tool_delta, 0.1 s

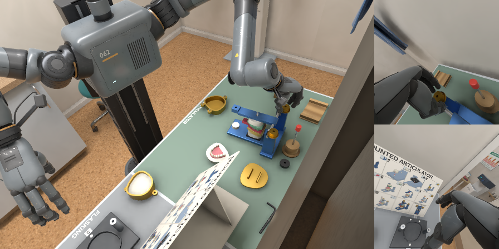R -358 457 249, 0 100 1, 49 1 -87, 96, tips 17 -13 122, 29 106 123, 6 107 125, -18 107 121. L 253 626 596, 3 100 7, -89 6 -45, 33, tips 17 -22 123, 26 -71 124, 6 -71 125, -13 -40 62. Base. Camera 766, -10 75 66, 99 14 0

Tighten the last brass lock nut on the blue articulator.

R501500500500500500500t500500500 L500500500500500500499t500500500i500500500m500500500r500500504 B500500500
